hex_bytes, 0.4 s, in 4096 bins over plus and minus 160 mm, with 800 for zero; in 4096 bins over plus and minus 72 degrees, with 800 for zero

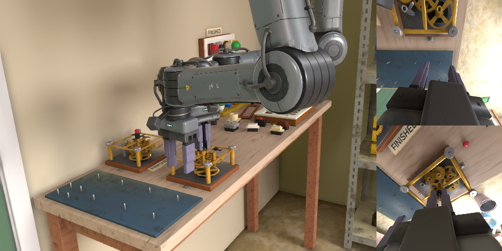R 18 369 998, 0 100 0, 87 0 50, 14. L -41 366 859, 0 100 0, 71 0 -70, 50. Base. Camera 455, -2 30 95, 100 6 0

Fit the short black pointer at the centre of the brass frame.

8098068AD800800800FF8800800800800800800791800800800
